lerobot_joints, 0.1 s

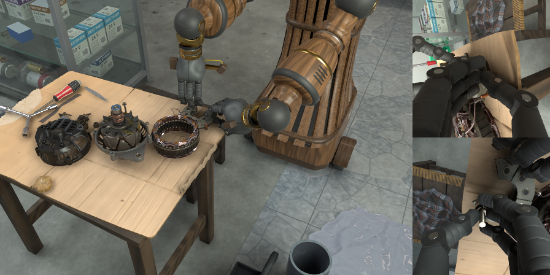R joints 8 -6 93 -6 -100 -20, 491 -198 544, 0 0 -100, 94 33 0, 7, tips 0 -11 144, 23 5 146, 0 14 147, -23 3 146. L joints 36 -14 26 45 -81 -117, 513 -111 526, -29 -79 -54, 20 50 -84, 0, tips 0 7 144, 23 -4 146, 0 -7 147, -23 -8 148. Torso joints 583. Camera 1271 288 1242, -64 -37 -68, -48 88 -2
{"right_j1.pos": 7.8, "right_j2.pos": -5.9, "right_j3.pos": 92.6, "right_j4.pos": -5.9, "right_j5.pos": -100.2, "right_j6.pos": -19.5, "right_grip.pos": 5, "right_thumb_x.pos": 0.0, "right_thumb_y.pos": -10.6, "right_thumb_z.pos": 144.3, "right_index_x.pos": 23.0, "right_index_y.pos": 5.2, "right_index_z.pos": 145.7, "right_middle_x.pos": 0.0, "right_middle_y.pos": 13.8, "right_middle_z.pos": 146.8, "right_ring_x.pos": -23.0, "right_ring_y.pos": 3.4, "right_ring_z.pos": 145.7, "left_j1.pos": 36.3, "left_j2.pos": -14.0, "left_j3.pos": 25.6, "left_j4.pos": 45.1, "left_j5.pos": -80.7, "left_j6.pos": -116.8, "left_grip.pos": 0, "left_thumb_x.pos": 0.0, "left_thumb_y.pos": 7.4, "left_thumb_z.pos": 144.1, "left_index_x.pos": 23.0, "left_index_y.pos": -3.9, "left_index_z.pos": 146.2, "left_middle_x.pos": 0.0, "left_middle_y.pos": -7.2, "left_middle_z.pos": 147.0, "left_ring_x.pos": -23.0, "left_ring_y.pos": -8.0, "left_ring_z.pos": 147.6, "t1.pos": 582.5}

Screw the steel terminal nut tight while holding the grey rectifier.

{"right_j1.pos": 7.9, "right_j2.pos": -6.1, "right_j3.pos": 92.4, "right_j4.pos": -6.2, "right_j5.pos": -100.2, "right_j6.pos": 5.0, "right_grip.pos": 0, "right_thumb_x.pos": 0.0, "right_thumb_y.pos": -7.2, "right_thumb_z.pos": 143.1, "right_index_x.pos": 23.0, "right_index_y.pos": 5.0, "right_index_z.pos": 145.7, "right_middle_x.pos": 0.0, "right_middle_y.pos": 10.0, "right_middle_z.pos": 144.8, "right_ring_x.pos": -23.0, "right_ring_y.pos": 3.4, "right_ring_z.pos": 145.9, "left_j1.pos": 36.6, "left_j2.pos": -14.0, "left_j3.pos": 24.9, "left_j4.pos": 45.1, "left_j5.pos": -80.5, "left_j6.pos": -116.9, "left_grip.pos": 0, "left_thumb_x.pos": 0.0, "left_thumb_y.pos": 5.4, "left_thumb_z.pos": 144.1, "left_index_x.pos": 23.0, "left_index_y.pos": -3.7, "left_index_z.pos": 146.2, "left_middle_x.pos": 0.0, "left_middle_y.pos": -3.5, "left_middle_z.pos": 146.3, "left_ring_x.pos": -23.0, "left_ring_y.pos": -4.1, "left_ring_z.pos": 145.9, "t1.pos": 582.3}
